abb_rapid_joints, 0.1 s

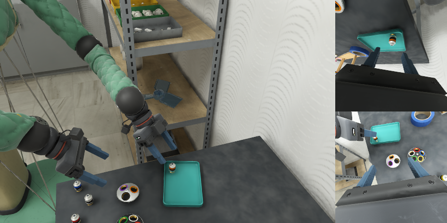R joints -10 99 -46 132 -18 -41 -68, 472 -541 133, 71 -5 -70, -6 -100 1, 88. L joints 40 -12 -73 75 12 -66 38, 669 -468 80, 48 -40 -78, 65 76 0, 60. Torso joints 857. Camera 567 -1054 717, 14 78 -62, 98 -18 0
T_ROB_R: MoveAbsJ [-10.0,99.0,-46.4,131.9,-18.1,-41.3,-67.7], vmax, fine, tool0;
T_ROB_R: g_MoveTo 88.5;
T_ROB_L: MoveAbsJ [39.7,-11.6,-72.8,75.4,11.5,-65.8,38.1], vmax, fine, tool0;
T_ROB_L: g_MoveTo 59.7;
Set_torso [857.0];

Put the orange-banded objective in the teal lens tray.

T_ROB_L: MoveAbsJ [40.0,-10.5,-72.5,80.0,12.0,-69.5,38.4], vmax, fine, tool0;
